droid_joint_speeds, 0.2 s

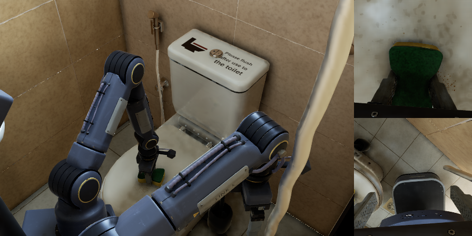R joints -45 40 -16 50 -7 102 32, 475 18 963, 0 0 -100, 0 -100 0, 110. L joints 47 40 -12 118 -30 7 -43, 249 454 485, 0 0 -100, -31 -95 0, 45. Torso joints 278. Camera 306 -383 1662, 4 69 -72, 100 -7 -2

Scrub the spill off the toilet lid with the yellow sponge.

[0.00, 0.00, 0.00, 0.00, 0.00, 0.00, 0.00, 0.00, 0.00, 0.00, 0.00, 0.00, 0.00, 0.00, 0.00, 0.61, 0.000]
